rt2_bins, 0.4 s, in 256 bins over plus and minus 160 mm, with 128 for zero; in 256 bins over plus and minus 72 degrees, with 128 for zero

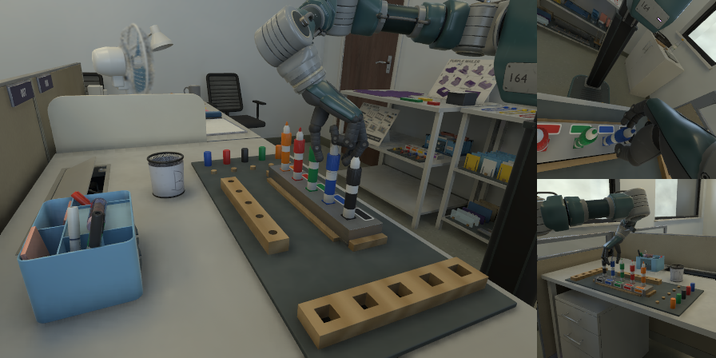R 505 -72 133, 2 -2 -100, -87 49 -2, 33, tips 15 23 125, 24 71 125, 6 70 125, -10 40 66, -21 39 59. Base. Camera 840 393 304, -38 -85 -36, -92 40 3

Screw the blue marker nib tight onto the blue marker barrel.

0 130 130 128 128 128 214 169 128 128 128 128 128 128 128 128 128 128 128 128 128 128 128 128 128 128
